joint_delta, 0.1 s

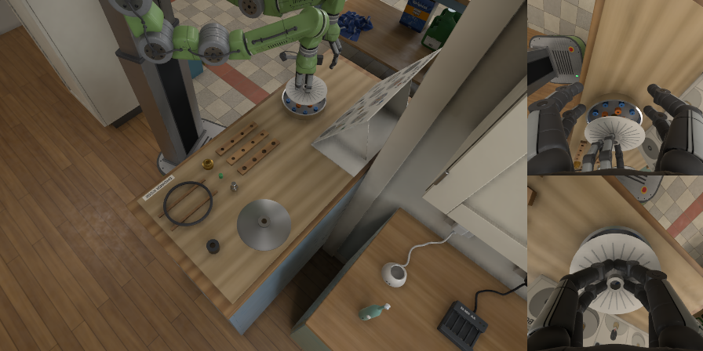R joints -27 7 64 39 124 143 40, 522 22 983, 0 0 -100, -34 94 0, 0, tips 18 -8 145, 18 5 145, -18 19 147, -18 -19 147. L joints 1 1 61 56 117 162 -69, 537 169 995, 0 -14 -99, 100 0 0, 91, tips 18 54 147, 18 -53 147, -18 -54 147, -18 54 146. Torso joints 764. Base. Camera 725 -828 1835, -18 46 -87, 92 40 2

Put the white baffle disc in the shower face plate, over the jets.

R502510494487500505496501t500499500i500501500m500494499r500506499 L500500500500500500500500t500500500i500500500m500500500r500500500 B500500500
